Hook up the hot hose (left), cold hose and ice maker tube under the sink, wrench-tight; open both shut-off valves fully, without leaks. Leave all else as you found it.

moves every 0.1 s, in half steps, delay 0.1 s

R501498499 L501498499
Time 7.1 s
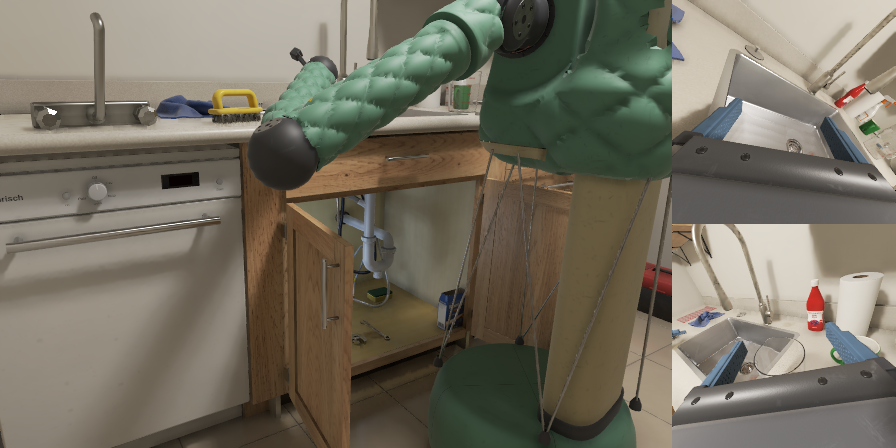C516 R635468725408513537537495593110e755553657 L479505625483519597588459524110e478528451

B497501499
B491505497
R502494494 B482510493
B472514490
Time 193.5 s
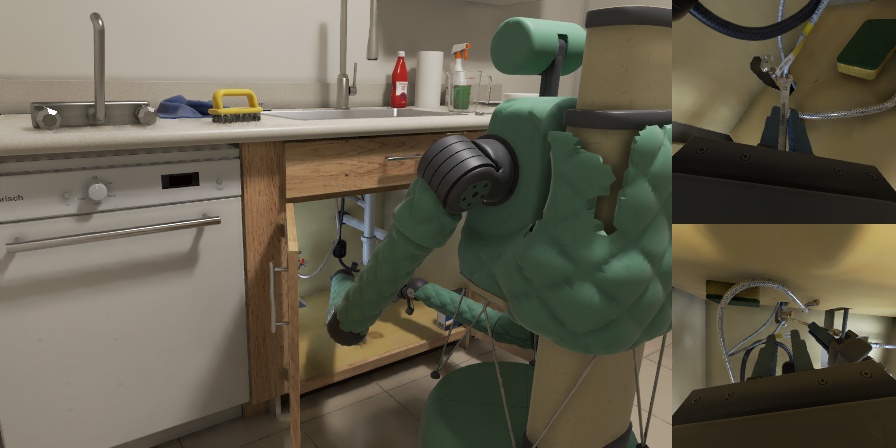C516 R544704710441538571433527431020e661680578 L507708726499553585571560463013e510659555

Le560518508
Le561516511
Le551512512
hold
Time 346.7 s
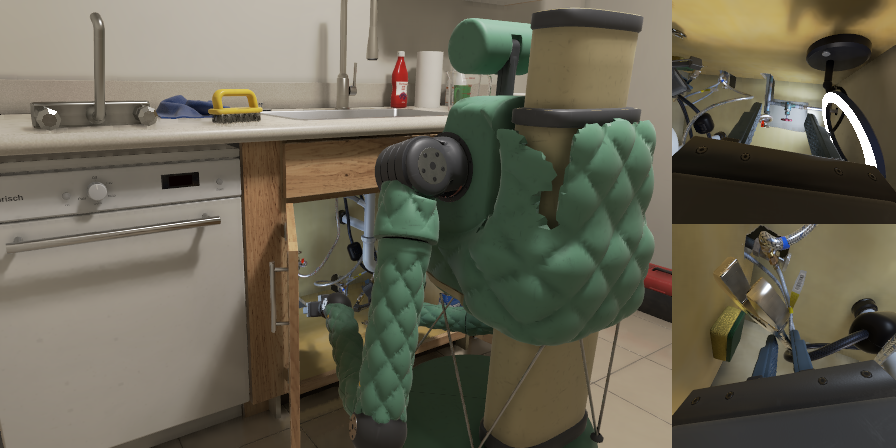C516 R533701724484493598441421485009e645677605 L482687632466545582406491466060e523670464

R442472425517480473500
R446476430514480464500
R455480443512482461500
R465482453510482457500
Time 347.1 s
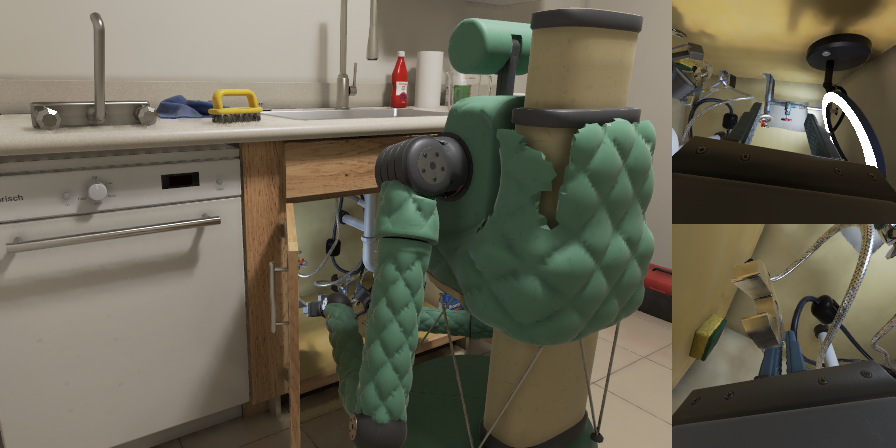C516 R522697709468489594428438469008e649678602 L482687632466545582406491466060e523670464

R472486465508484456500e513502482
R476490469503486460500
R476490469496488465500 L501496503500500500495
R475486464490488462500e513500498 L500486516497498501500
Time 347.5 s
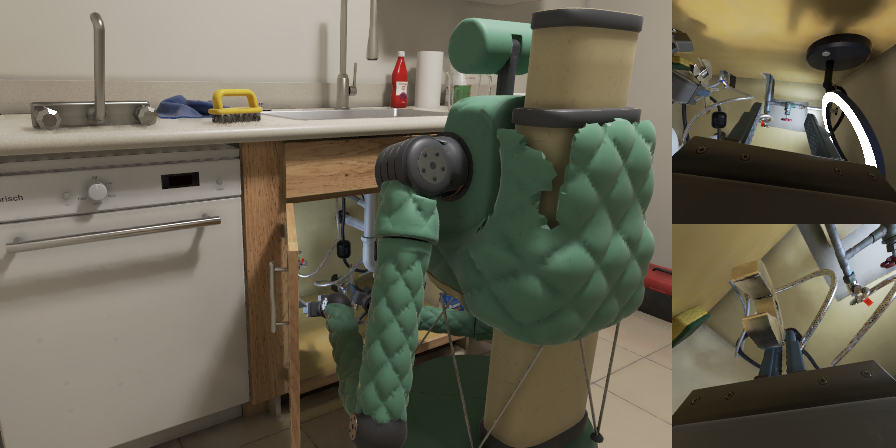C516 R516695702456497590417462458008e651678598 L482687632466545582406491466060e523670464

R470486456487488455500e525492541 L499474532493496500486
R470492456482486452500e520488556 L500460551489494498500
R470496454476486451500e503488553 L499448567485492498500
R471500452466488452500e487490553 L497438578483492497491
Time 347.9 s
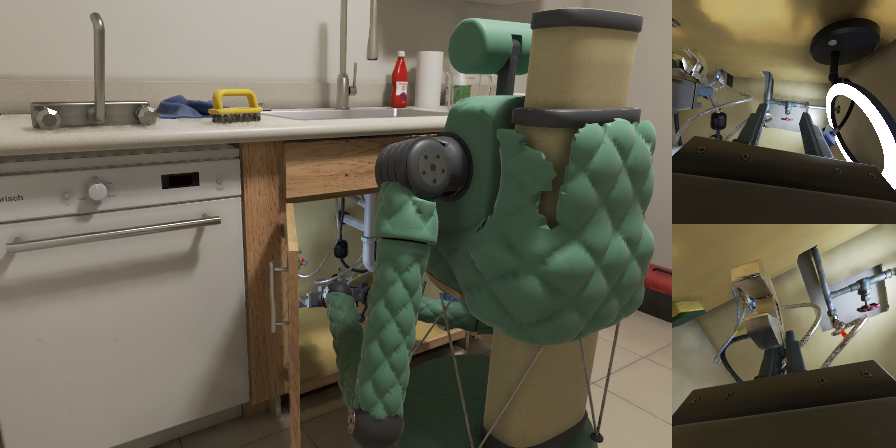C516 R511694693451522584413485453008e655677602 L482681640463550578407489464046e522673472

R472508453457494455500e465490551 L497436582483492497500
R475514452452496459500 L494438587483492497492
R479518450448494459500 L490444597481492496500
R488524451448492459500 L484458600483492494493
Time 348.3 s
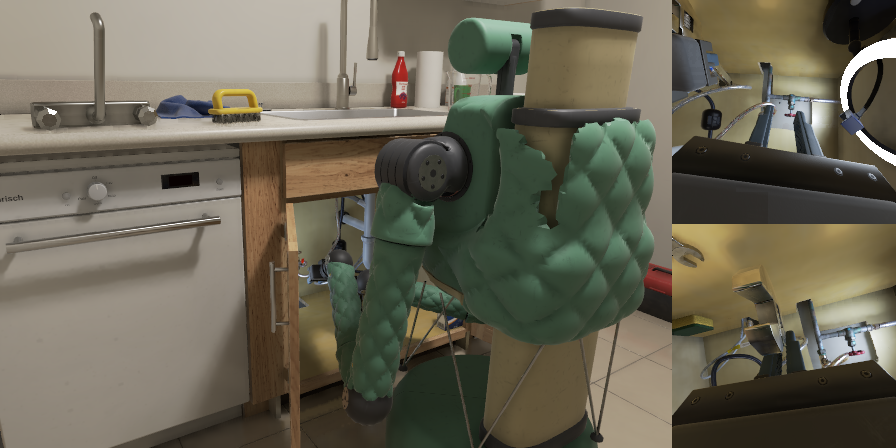C516 R505697683460560569413498451008e649676611 L480669658460560569409487460029e519678499

R497532454449492460500 L478472601486494492500
R504540455448490462500e441490528 L472484605490494489494
R511546458448486462500 L469496602493496489500
R517550456448484462500 L466498606493498489493
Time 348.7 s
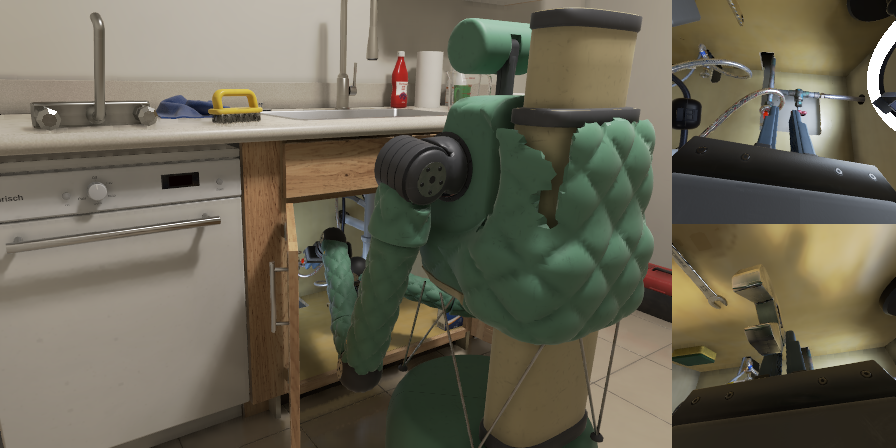C516 R505705673477589539417503444008e637674616 L475665680462569562411489457017e516677529

R519552458447484464500 L466502603493498489500
R518546462451486466500 L466502603493496489500
R515534467459488471500 L466502606494496487500
R513532478473494479500 L469500598493498489491
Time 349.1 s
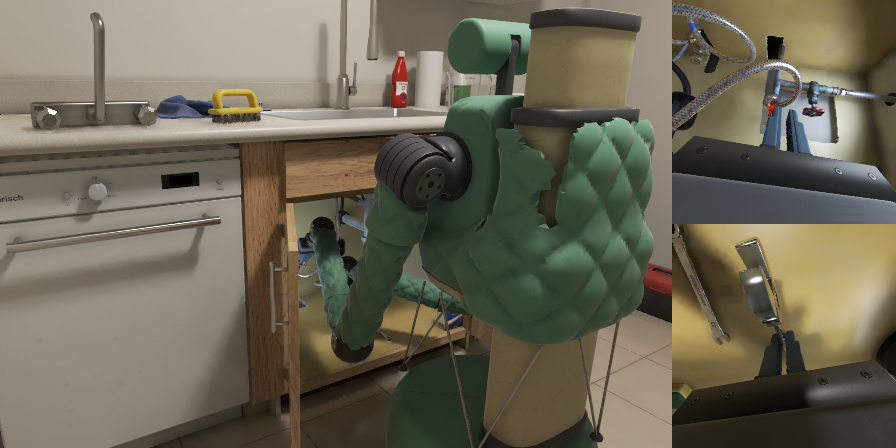C516 R508715665498600504425502433008e627672619 L468666702466575557411494455009e512671553

R508536491486498489500 L474500578495498490500
R504536498 L482500552
R502530501 L493498524
R503534499501502498526 L499498506500500500500
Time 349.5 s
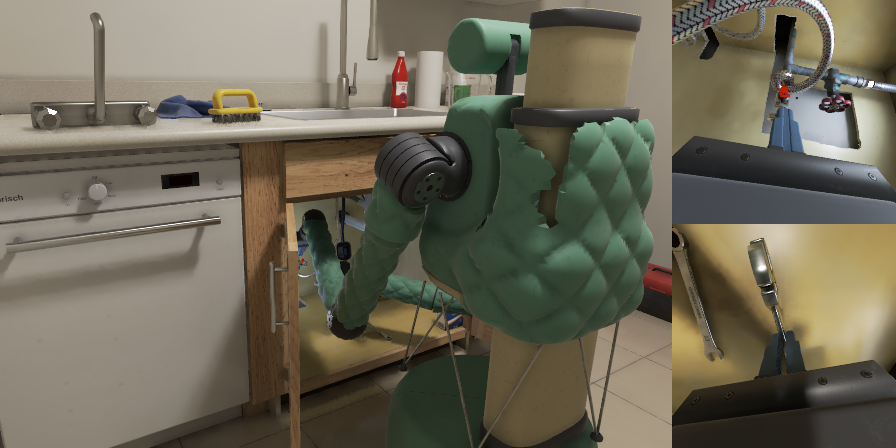C516 R509721663505600495427500431008e623671620 L463666717470579554411498454000e509663571

hold
hold
hold
hold
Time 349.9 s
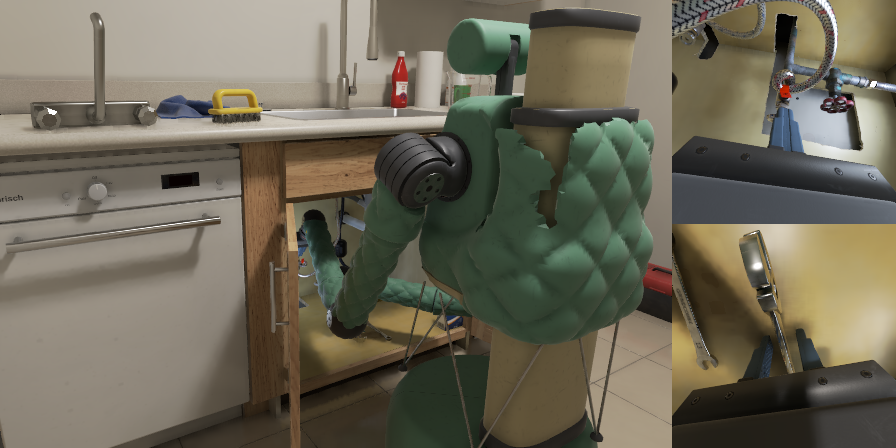C516 R509726663506600495427501432034e623672619 L463667717470579554411498454000e509662572

hold
hold
hold
hold
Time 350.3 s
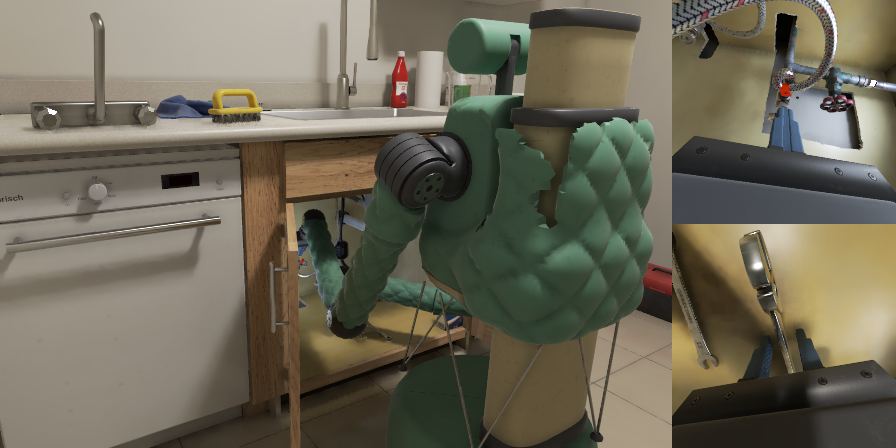C516 R509725663506600495427501432034e623672619 L463666717470579554411498454000e509662572

hold
L501498498
hold
hold
